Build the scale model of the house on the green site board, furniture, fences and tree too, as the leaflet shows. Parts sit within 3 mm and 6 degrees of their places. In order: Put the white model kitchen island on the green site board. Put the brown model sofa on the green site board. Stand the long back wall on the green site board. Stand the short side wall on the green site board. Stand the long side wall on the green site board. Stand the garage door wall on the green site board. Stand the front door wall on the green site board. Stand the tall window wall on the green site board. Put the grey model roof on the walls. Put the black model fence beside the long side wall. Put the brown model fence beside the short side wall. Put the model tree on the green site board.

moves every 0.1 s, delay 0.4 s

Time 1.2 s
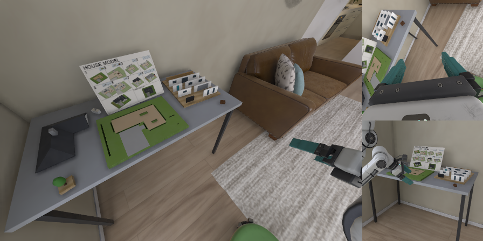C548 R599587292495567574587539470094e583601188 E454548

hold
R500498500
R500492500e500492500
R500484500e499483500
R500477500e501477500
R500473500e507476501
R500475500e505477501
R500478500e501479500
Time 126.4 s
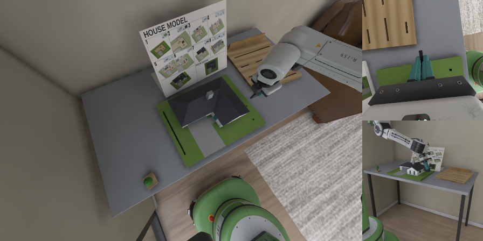C569 R588617322539590519544500410007e634550269 E471569

R499506500
R500502500
hold
hold
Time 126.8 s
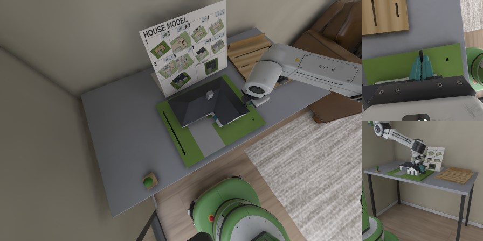C569 R583625317539590519544500410007e632554269 E471569

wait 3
R498499499
R497500498500501499500
R498501498
R499502499
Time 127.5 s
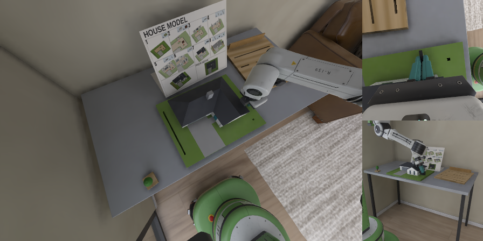C569 R583626317539590519545500410007e632554269 E471569

R500503500
R500503500
R500504500
R500506500
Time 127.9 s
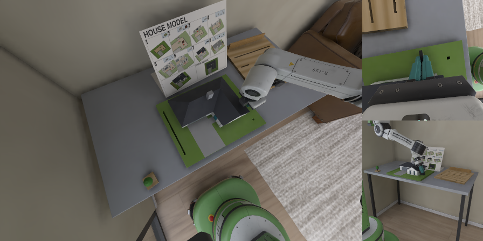C569 R582627317540590519544500410007e631555270 E471569

R500506500
R500504500
hold
R500502500
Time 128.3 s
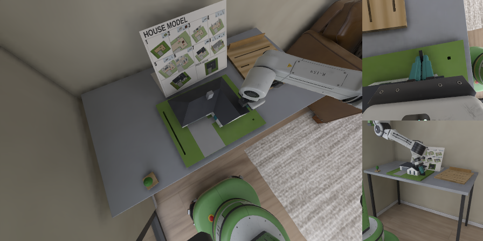C569 R582629317540590519544500410007e631556270 E471569

hold
hold
R500502500500500500510
R500501500
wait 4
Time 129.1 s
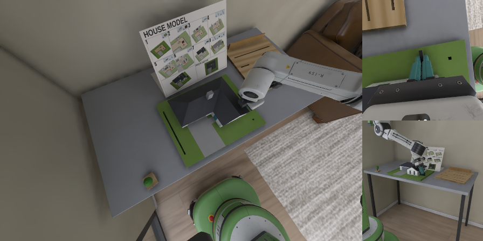C569 R582629317539590519544500410007e631556270 E471569

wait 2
R500495499
R500489499
R500482500e503482508
R500476501e504472513
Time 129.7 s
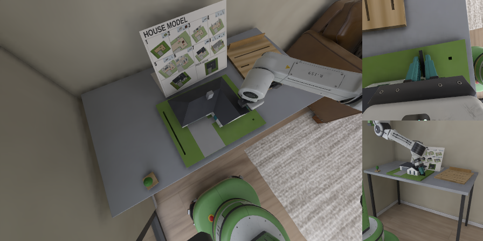C569 R582630317539590519544500410017e631556270 E471569

R500471500e504475509
R500471500e504481504
R500481500
hold
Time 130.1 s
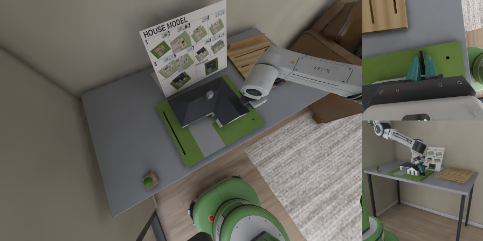C569 R582623317539590519544500410017e632549272 E471569

hold
hold
B502497500
B507486500
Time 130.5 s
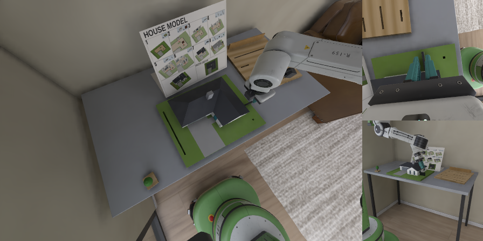C569 R582615317539590519544500410017e633544273 E471569

B513473500
B518461500
B522454500
B523452500
B521456499
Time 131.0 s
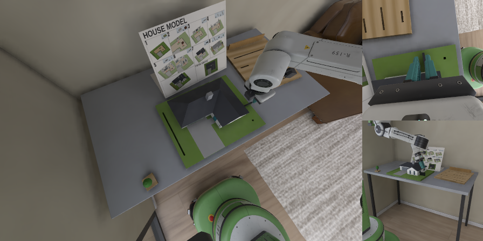C569 R582615317539590519544500410017e635544275 E471569

B517464499
B512475500
B506488500
hold
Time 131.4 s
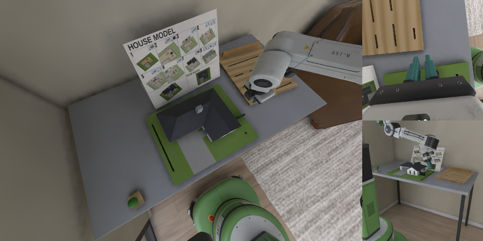C569 R582615317539590519544500410017e635544275 E471569

hold
hold
hold
hold
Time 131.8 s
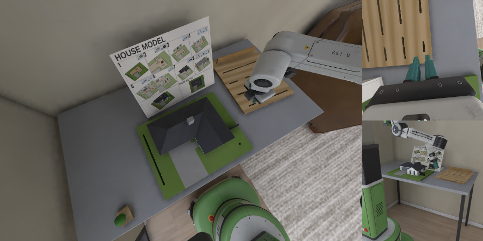C569 R582615317539590519544500410017e633544273 E471569

R499499508496492498507
R499498517493484497500
R499497521492481496500
R499497520492480496500
R499497521492480496500
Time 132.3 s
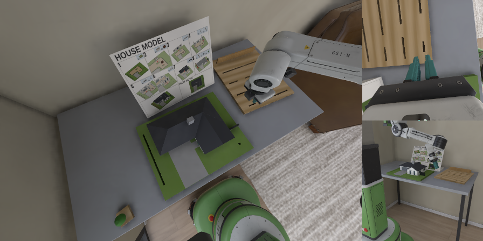C569 R582615317539590519545499411017e633543275 E471569

R499497520491481496500
R499497520491481496500
R499497520492480497500
R499497520492480497500
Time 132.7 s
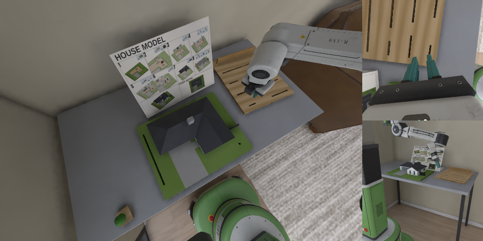C569 R581614326539590519568486428024e630536282 E471569

R498497520492481496500
R498497521492481496500
R499497520491480496500
R499497520491480496500
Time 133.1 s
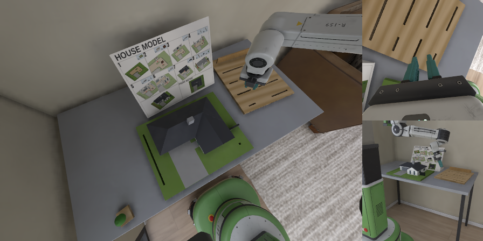C569 R581613334538591518584474453024e626530288 E471569

R498498520492481496500
R499497520492481496500
R499497520492480496500
R499497520492480496500
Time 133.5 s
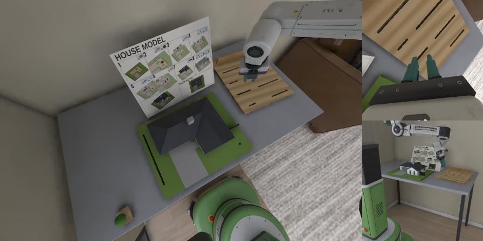C569 R581612343539591517592464483024e622525293 E471569

R499497520492481497500
R498497520491481497500
R499497520491480496500
R499497521492480496500
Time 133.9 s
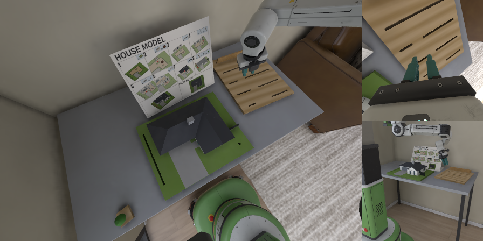C569 R580611352539591517590459515024e617522298 E471569

R499497520492481496500
R499497520492481496500
R498497520492480496500
R499497520492480496500
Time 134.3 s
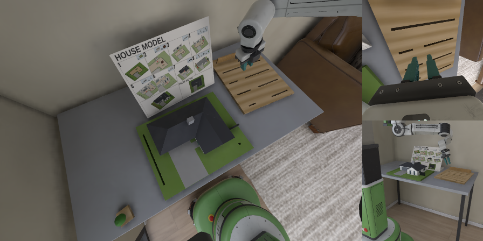C569 R580610361539591516579458545024e612520302 E471569

R499498520492480496500
R499497520492481496500
R498497520491481496500
R498497521491480496500
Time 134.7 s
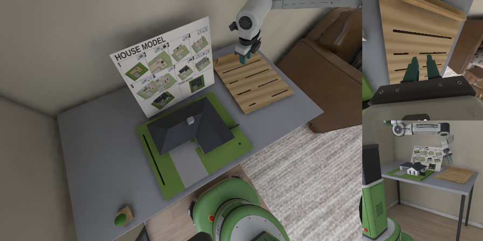C569 R579608370539591516560462570024e607520306 E471569

R499498521492480496500
R499497520492481496500
R499497520492481496500
R499497520492480496500
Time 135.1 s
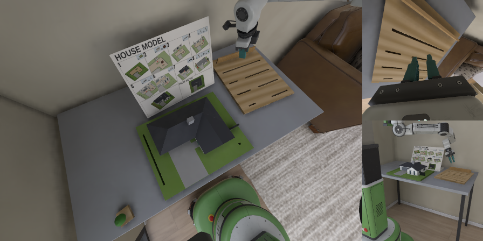C569 R579607379540591515535470589024e601520310 E471569

R499497520491480496500
R499497520491480496500
R499499520492481496500
R499504520492481497500
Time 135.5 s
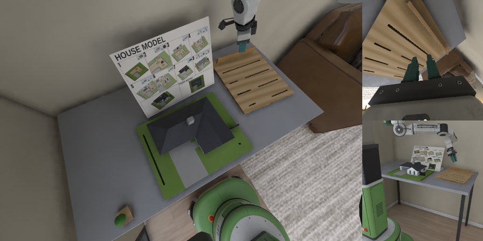C569 R579606387540590516506480598024e594522314 E471569

R499511518493482497500
R499522512495488498500
R500528505498495498500
R500525501
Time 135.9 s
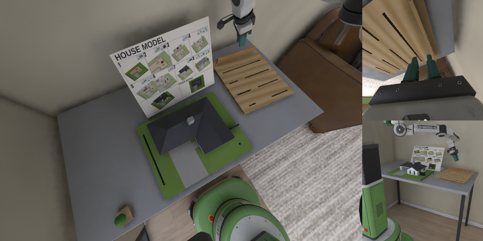C569 R579606396540590515477494597024e585525317 E471569

R500516499
R500507499
hold
hold
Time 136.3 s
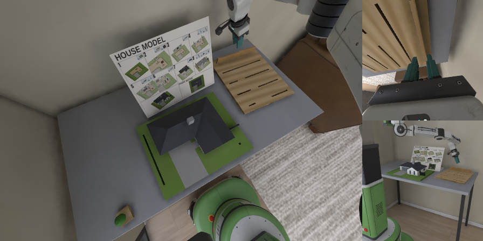C569 R578616400541590515463501593024e578533318 E471569

hold
hold
R500500500
hold
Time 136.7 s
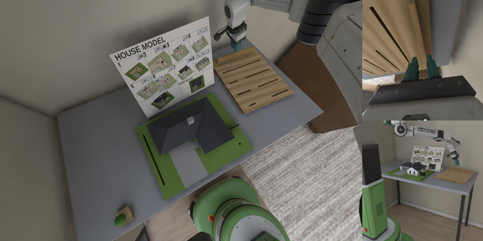C569 R578618400541590516463500593024e578535318 E471569

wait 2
R503504502
R507510504
R510514506
R511516506501499501500
R512518506
R513518506
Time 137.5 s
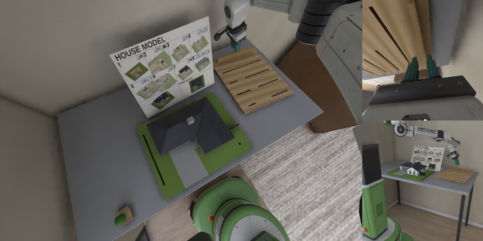C569 R579620401541590516464500593024e577537318 E471569

R509513504
R507508502500500499500
hold
hold
